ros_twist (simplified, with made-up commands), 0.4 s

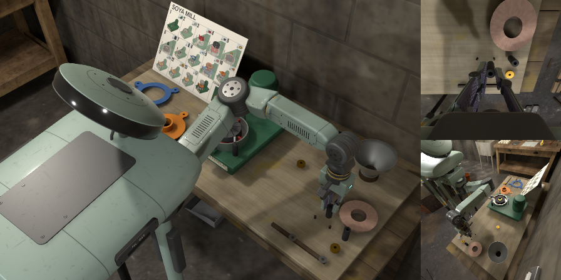R 535 -382 131, 0 -1 -100, -12 -99 1, 17. Base. Camera -303 -647 1285, 53 45 -72, 61 -79 -5

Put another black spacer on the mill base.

twist: {linear: {x: 0.020, y: 0.210, z: 0.086}, angular: {x: 0.00, y: 0.00, z: 0.00}}
gripper: {position: 0.000}
cmd_vel: {linear: {x: 0.000, y: 0.000}, angular: {z: 0.000}}
